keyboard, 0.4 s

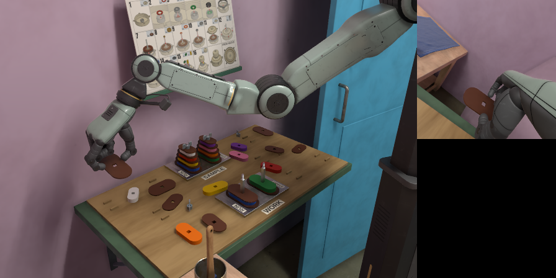R -256 516 856, -7 99 9, -74 1 -68, 28, tips 21 24 131, 22 89 132, 8 52 84, -13 49 75. Base. Camera 777, -1 46 89, 100 2 0

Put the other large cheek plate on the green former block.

> d71 f21 w40 x4
